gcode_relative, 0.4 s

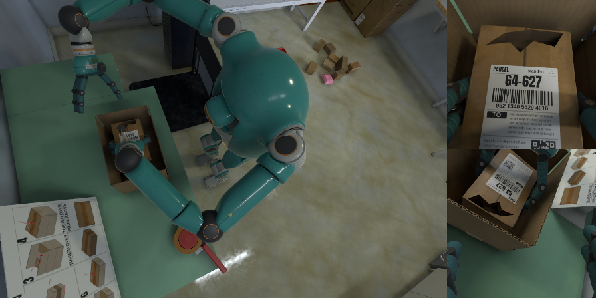R 523 -169 239, 9 64 -76, 81 40 43, 126, tips 0 -75 146, 12 74 147, -12 74 147. L 477 -41 138, -2 -58 -81, -100 3 0, 99, tips 0 59 146, 12 -56 147, -12 -57 147. Base. Camera 416 304 931, -31 -23 -92, -90 39 21

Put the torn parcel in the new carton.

T2 G91 G1 X0.4 Y-0.2 Z-67.3 A0.0 B0.0 C0.0 S83.8
